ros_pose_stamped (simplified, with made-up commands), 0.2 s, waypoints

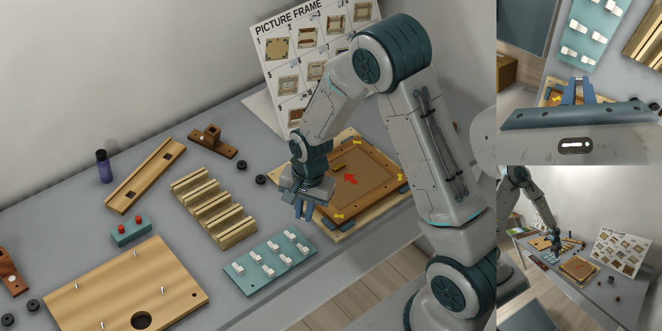R 458 6 76, 0 0 -100, 86 50 0, 12. Base. Camera -223 643 1224, 55 -40 -73, -58 -81 0
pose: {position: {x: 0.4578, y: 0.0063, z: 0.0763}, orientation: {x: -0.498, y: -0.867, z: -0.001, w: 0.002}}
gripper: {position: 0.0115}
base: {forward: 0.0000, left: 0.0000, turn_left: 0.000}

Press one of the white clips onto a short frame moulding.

pose: {position: {x: 0.4709, y: -0.0371, z: 0.0715}, orientation: {x: -0.608, y: -0.794, z: 0.000, w: 0.000}}
gripper: {position: 0.0000}
base: {forward: -0.0010, left: 0.0000, turn_left: 0.000}
